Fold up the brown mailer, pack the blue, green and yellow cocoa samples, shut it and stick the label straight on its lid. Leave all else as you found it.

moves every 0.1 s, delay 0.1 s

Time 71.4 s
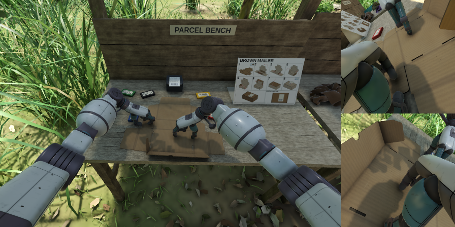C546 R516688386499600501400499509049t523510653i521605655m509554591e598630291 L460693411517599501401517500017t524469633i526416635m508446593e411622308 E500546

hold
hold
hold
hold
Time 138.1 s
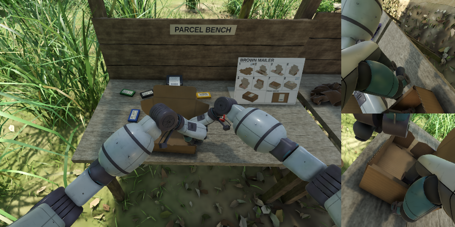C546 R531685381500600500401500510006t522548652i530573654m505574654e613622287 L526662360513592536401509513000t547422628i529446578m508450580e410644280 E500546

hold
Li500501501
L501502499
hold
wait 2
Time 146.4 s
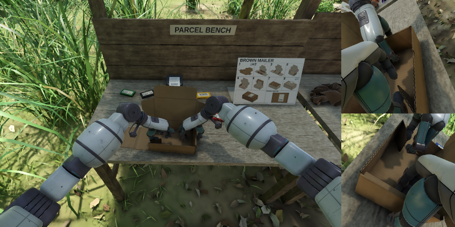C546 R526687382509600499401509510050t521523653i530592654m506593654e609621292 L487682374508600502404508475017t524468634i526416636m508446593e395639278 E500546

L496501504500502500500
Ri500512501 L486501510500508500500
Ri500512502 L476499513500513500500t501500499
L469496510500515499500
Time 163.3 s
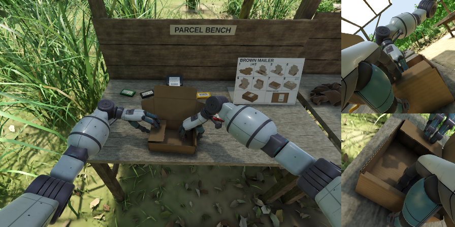C546 R526687382510600499401510510050t521523653i530593655m506593654e609621292 L473675386559580494420560508050t521477653i530407655m506407654e403636289 E500546

L506503501501500514500m499501500
L505504501501500515500
L505504501501500515500
Ri500513501 L504505502502500515500
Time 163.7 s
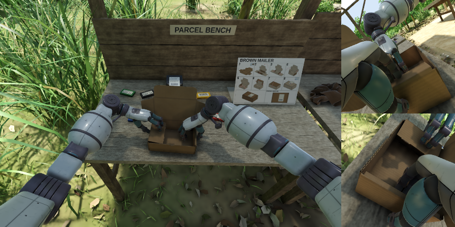C546 R526687382510600499401510510050t521523653i530593655m506593654e609621292 L475676386542591495410542509050t521477653i530407655m505407654e400634290 E500546

L504506502501500515500e493491506
L504507501501500515500
L504507501501500514500m501501500
L504508501501500514500
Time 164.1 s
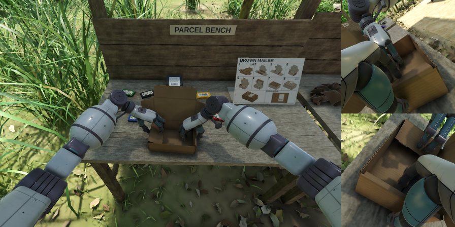C546 R526687383510600499401510510050t521523653i530593655m506593654e609621292 L476678386522597498403522510050t521477653i530407655m505407654e398631292 E500546

L504508501501500513500
L503506501501500509500
hold
hold
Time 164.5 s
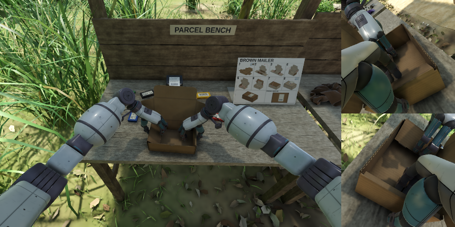C546 R526687382509600499401510510050t521523653i530593655m506593654e608621292 L476680386507600499401507510050t521477653i530407655m506407654e398629294 E500546

hold
hold
L498505500499500501500i500504500
L496509499499500502500i500506500
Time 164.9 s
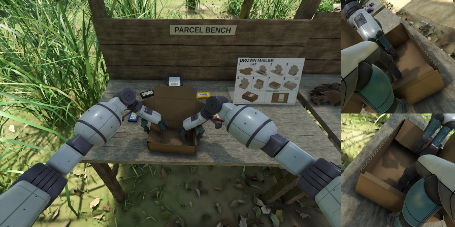C546 R526687382510600499401510510050t521523653i530593655m506593654e609621292 L476680386507600499401507510050t521478653i530407655m506407654e398629294 E500546

L495512499500500504500i500506500
L496512500500500504500t500493499i500504499m500502499
Ri499513501 L497511501500500504500
L497510502500500503500t500493499i500503499m500503500
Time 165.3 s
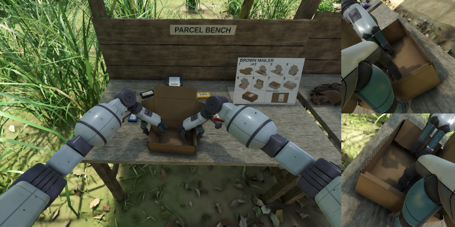C546 R526687382510600499401510510050t521523653i530593655m506593654e609621292 L475684385503600499401503510044t521474653i530412655m506408654e398629294 E500546

L497508502
L497506502t500498500
L496505501t500498500i500503500m500502500
L496504501t500498500
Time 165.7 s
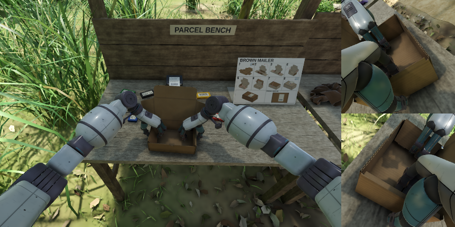C546 R526687382510600499401510510050t521523653i530593655m506593654e608621292 L474686386501600500401501510037t522470652i530413654m506411654e398629294 E500546

L496503502t500498500m500502500
L496503502t500497500i500504500m500502500
L495503502t500496499i500505499m500503499
Lt500495499i500507499m500504499
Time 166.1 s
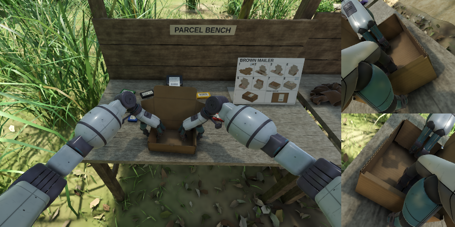C546 R526687382509600499401510510050t521523653i530593655m506593654e608621292 L472687386501600499401501510034t522467652i530413655m506412655e397629294 E500546

L496502502t500495499i500508499m500504499
Ri500512501 L496502502t500496500i500508499
Lt500496499i500508498m500504499
Ri500509501 L496502501t500495499i500509498m500505499
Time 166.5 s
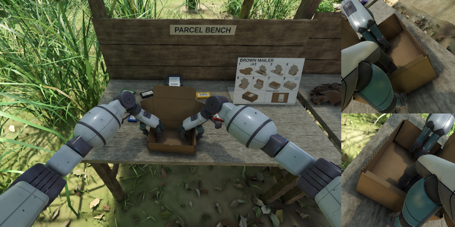C546 R526687383509600499401509510051t521523653i530596655m506593654e608621292 L472687386501600499401501510027t522462652i530415655m506414654e397629294 E500546

Lt500495499i500510498
Ri500508501 Lt501494499m500504499
Ri500507501 Lt501493499i500510498m500505499
Ri500506501 Lt501492498i500511497m500505499
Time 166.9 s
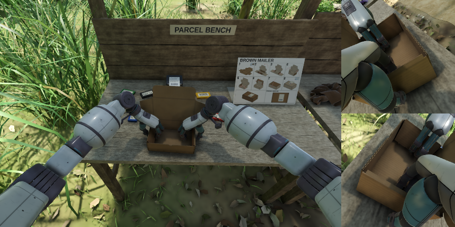C546 R526687383509600499401509510052t521523653i530596655m506593654e608621292 L471687385501600499401501510022t522459651i530417654m506416654e397629293 E500546

Ri500505501 Lt501492498i500512497m500506499
Lt501491498i500513497m500506499
Ri500504501 Lt501490497m500506498
Lt501488496i499514496m500506498
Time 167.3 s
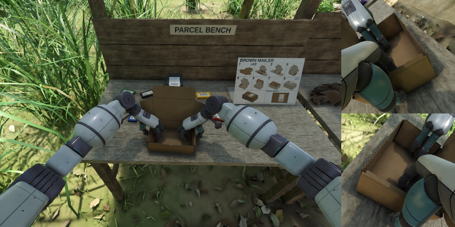C546 R526687383509600499401509510051t521523653i530596655m506593654e608621292 L471687385501600499401501510019t522458651i530419654m506418654e397629293 E500546

Lt501487496i499515496m500507498
Ri500504500 Lt501487496m500507498
Ri500503500 L500499502t501486496i500515496m500507498
Lt502485495i500516495m500507497
